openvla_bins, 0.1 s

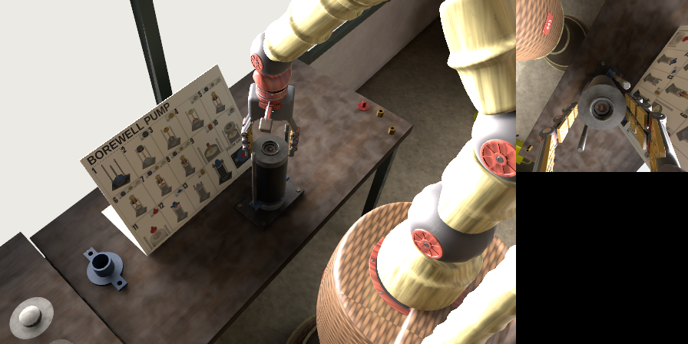R 29 -56 1077, 1 59 81, -99 -9 7, 87. Base. Camera 1060, -1 -59 -81

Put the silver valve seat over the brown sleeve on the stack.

128 128 128 128 128 128 193 128 128 128
